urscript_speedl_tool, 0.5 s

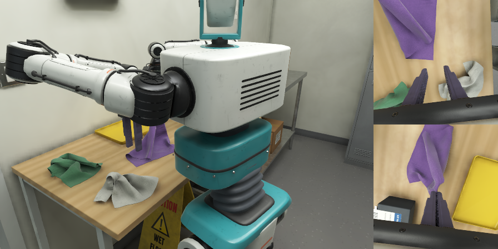R -122 392 1093, 0 100 0, -85 0 52, 3. L -194 437 859, 0 100 0, 78 0 -62, 40. Base. Camera 536, 0 38 92, 100 1 0

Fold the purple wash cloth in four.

speedl(in_tool([-0.014, 0.071, -0.015, -0.01, 0.00, 0.10]), a=5) # right
rq_move(245) # right
speedl(in_tool([-0.001, -0.027, -0.007, 0.00, 0.00, -0.04]), a=5) # left
rq_move(176) # left
set_base([0.000, 0.000, 0.000])
